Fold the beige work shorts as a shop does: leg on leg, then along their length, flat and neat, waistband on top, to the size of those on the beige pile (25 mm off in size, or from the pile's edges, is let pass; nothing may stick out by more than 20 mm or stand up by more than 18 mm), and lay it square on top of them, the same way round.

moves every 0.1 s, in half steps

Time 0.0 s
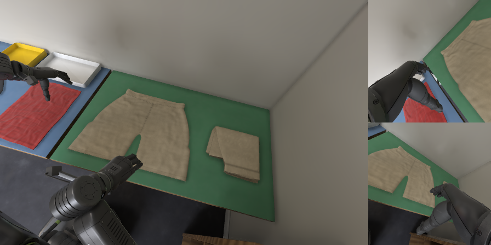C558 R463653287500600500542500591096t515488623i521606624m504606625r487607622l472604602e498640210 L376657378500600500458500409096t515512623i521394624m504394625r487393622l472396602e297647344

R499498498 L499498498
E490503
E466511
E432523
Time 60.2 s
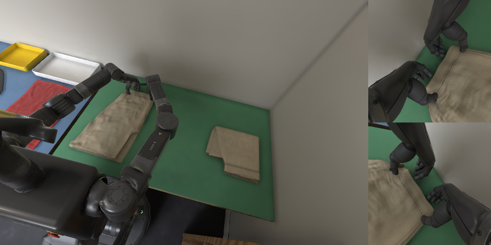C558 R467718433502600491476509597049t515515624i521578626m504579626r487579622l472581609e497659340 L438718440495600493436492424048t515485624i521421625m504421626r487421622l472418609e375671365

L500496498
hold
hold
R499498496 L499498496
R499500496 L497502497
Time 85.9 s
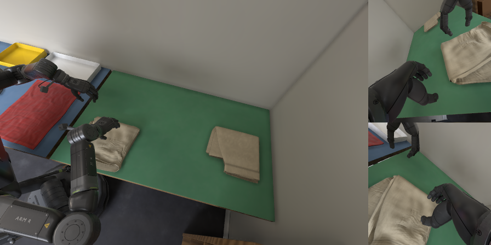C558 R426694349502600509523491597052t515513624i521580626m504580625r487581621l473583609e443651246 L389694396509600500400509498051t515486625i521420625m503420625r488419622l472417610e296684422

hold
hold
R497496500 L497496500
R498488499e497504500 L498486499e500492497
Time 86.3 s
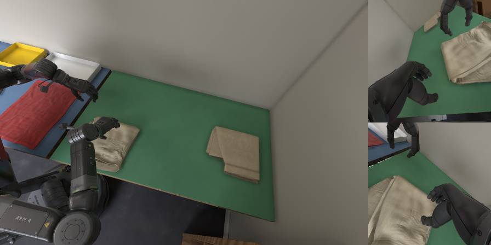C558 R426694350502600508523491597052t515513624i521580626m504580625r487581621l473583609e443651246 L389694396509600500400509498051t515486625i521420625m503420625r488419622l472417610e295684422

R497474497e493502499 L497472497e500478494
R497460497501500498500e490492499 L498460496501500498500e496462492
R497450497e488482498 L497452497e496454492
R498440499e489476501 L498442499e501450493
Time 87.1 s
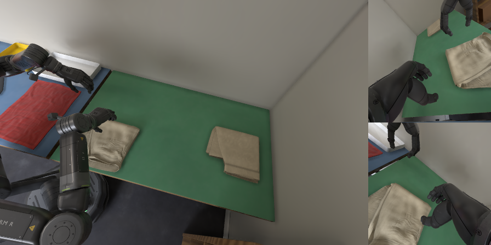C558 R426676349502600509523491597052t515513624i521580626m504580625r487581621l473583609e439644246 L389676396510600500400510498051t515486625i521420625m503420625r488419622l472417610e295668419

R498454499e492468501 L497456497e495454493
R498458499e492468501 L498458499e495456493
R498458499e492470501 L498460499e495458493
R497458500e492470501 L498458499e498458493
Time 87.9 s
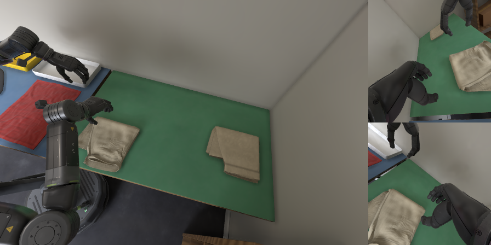C558 R426660349502600509523491597052t515513624i521580626m504580625r487581621l473583609e436631247 L389660396509600500400509498051t515486625i521420625m503420625r488419622l472417610e294650417

R498462499500500500500e492476504 L498462499e497460495
R498474499e492486504 L498472499e497468495
Re493502502 L498488499499500502500
R498496499
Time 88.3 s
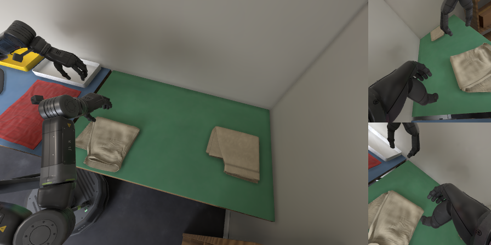C558 R426655350502600509523491597052t515513624i521580626m504580625r487581621l473583609e434628247 L389654396509600500400509498051t515486625i521420625m503420625r488419622l472417610e293644416

hold
R498494499500500500500
hold
hold
E494503
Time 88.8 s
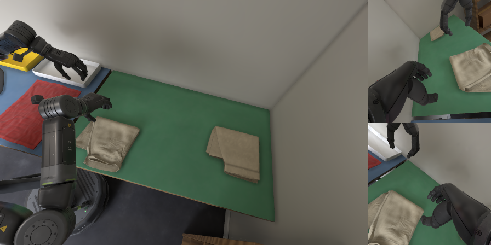C558 R426654350502600508523491597052t515513624i521580626m504580625r487581621l473583609e434629247 L389654396509600500400509498051t515486625i521420625m503420625r488419622l472417610e293644416

E474510
E450519
E436524
E444521
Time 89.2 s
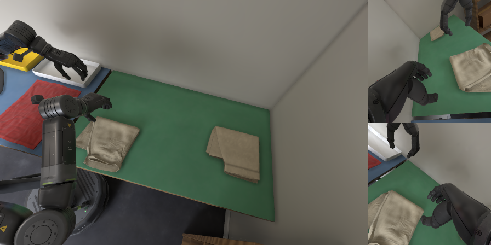C558 R426654350502600508523491597052t515513624i521580626m504580625r487581621l473583609e434629247 L389654396509600500400509498051t515486625i521420625m503420625r488419622l472417610e293644416

hold
hold
hold
hold
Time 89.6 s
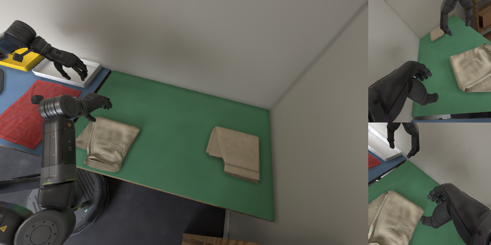C558 R426654350502600508523491597052t515513624i521580626m504580625r487581621l473583609e434629247 L389654396509600500400509498051t515486625i521420625m503420625r488419622l472417610e293644416

hold
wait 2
R495506496 L503504493500502500500
R494514495497500501500 L510512487
R493520492 L515518481502504501500
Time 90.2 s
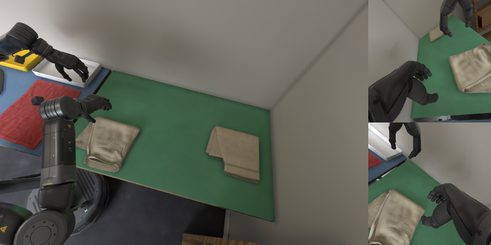C558 R426656349501600507523492597052t515513624i521580626m504580625r487581621l473583609e434629247 L390656395509600500400509499051t515486625i521420625m503420625r488419622l472417610e294645415

R491524491497500501500 L518520480501506503500
R490530489496500500500 L522526475501506503500
R490534489496500500500 L523530473501506503500
R490536489496500500500 L524534471499508502500
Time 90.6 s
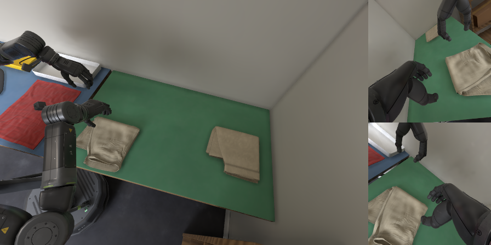C558 R424662347501600505523495597052t515513624i521580626m504580625r487581621l473583609e433631246 L394661391507600500400507503051t515486625i521420625m503420625r488419622l472417610e299647413

R488540488495500502500 L528538471499508502500
R488544488495500502500 L531540470501508503500
R488546488495500502500 L532544468501508503500
R488548488494500499500 L531548470501508503500
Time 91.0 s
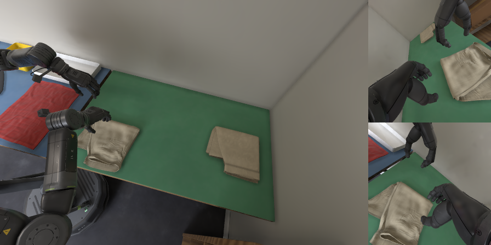C558 R422671345500600501523499597052t515513624i521580626m504580625r487581621l473583609e432635244 L401670385504600500401504509051t515486625i521420625m503420625r488419622l472417610e305651410

R487550490494500499500 L531550470501508503500
R487554490495500502500 L533552471501508503500
R489554491495500502500 L533554471501508503500
R490554493496500500500 L531556474501508503500
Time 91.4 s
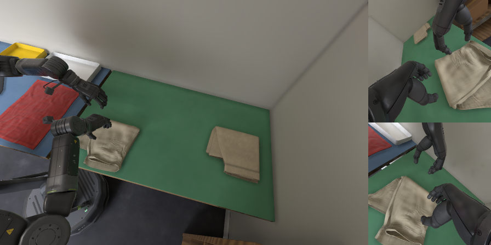C558 R420684342499600497523503597052t515513624i521580626m504580625r487581621l473583609e430639243 L408683378502600500401501515051t515486625i521420625m503420625r488419622l472417610e311654404

R490554493494500499500 L532556477501508503500
R489554495495500502500 L531556479499506502500
R491552496495500502500 L530556481499506502500
R493550497496500500500 L527552484502506501500
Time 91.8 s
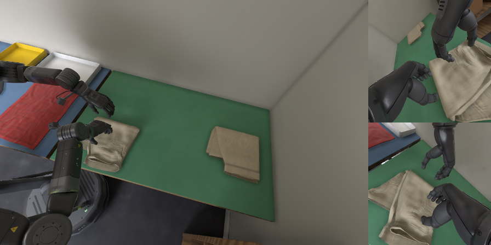C558 R418695341498600493523508597052t515513624i521580626m504580625r487581621l473583609e428643243 L415695374499600500402499520051t515486625i521420625m503420625r488419622l472417610e316657399

R492550499496500500500 L526552485502506501500
R494548499e494512508 L524550486502504501500
R494544499497500501500 L523548488499504502500
R496538500498500499500 L519544491
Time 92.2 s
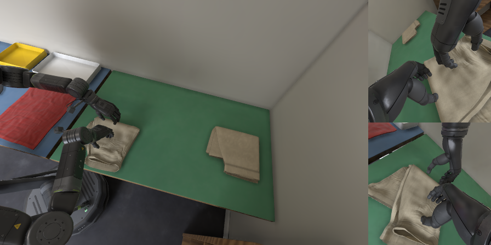C558 R418704341497600491523510597052t515513624i521580626m504580625r487581621l473583609e426646245 L420704371498600501403498523051t515486625i521420625m503420625r488419622l472417610e321659394

R496536500496500500500 L518540493500504500500
R496532500 L516536494
R496528500 L513532495502502501500
R496524500 L508526497
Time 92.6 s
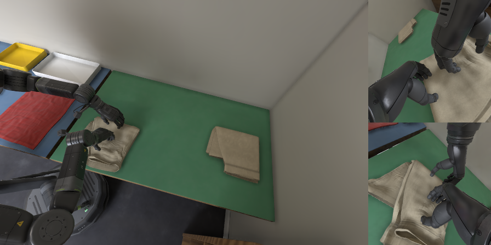C558 R417711341497599489523512597052t515513624i521580626m504580625r487581621l473583609e425649246 L424712370497600501403497525051t515486625i521420625m503420625r488419622l472417610e325660390

R497518501498500499500 L507520499500502500500
R497510501 L503512499
hold
hold
hold
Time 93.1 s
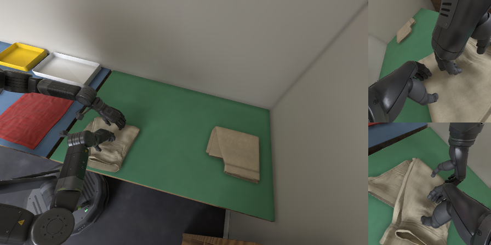C558 R417714341497599488523512597052t515513624i521580626m504580625r487581621l473583609e424650247 L425715370497600501404497526051t515486625i521420625m503420625r488419622l472417610e327661388

hold
hold
R497496501 L497496501
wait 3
L497498501
L497502501
L497504501
